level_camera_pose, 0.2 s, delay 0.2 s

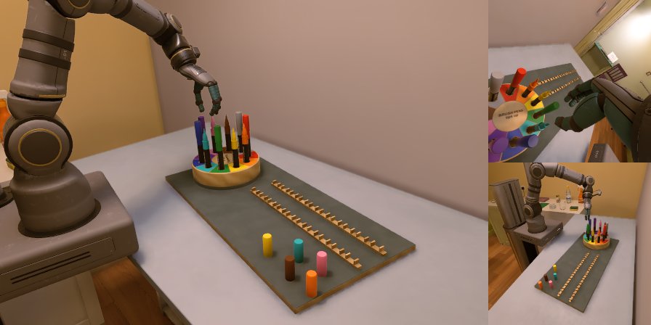R -108 253 920, 0 100 1, 74 0 -67, 32, tips 13 17 104, 18 61 106, 4 62 105. Base. Camera 474, -3 40 92, 100 7 0
R473563480500600501574500433032t500500500i500500500m500500500 B500500500

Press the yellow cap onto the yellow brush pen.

R484572454500600500570500429032i500499500
